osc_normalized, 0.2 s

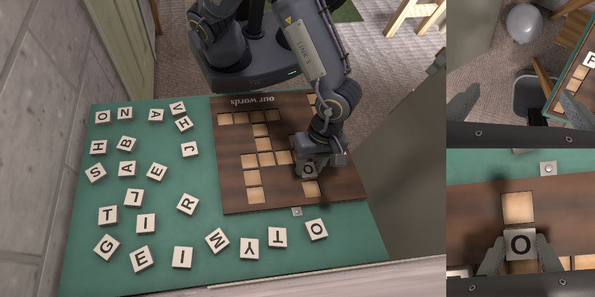R 543 -120 33, 20 -6 -98, -28 -96 0, 41. L 501 201 244, 0 0 -100, 0 -100 0, 110. Base. Camera 697 -434 615, -44 20 -88, 38 92 1

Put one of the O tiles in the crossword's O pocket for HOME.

[0.000, 0.000, 0.000, 0.000, 0.000, 0.000, 0.04, 0.000, 0.000, 0.000, 0.000, 0.000, 0.000, -1.00, 0.000, 0.000, 0.000]
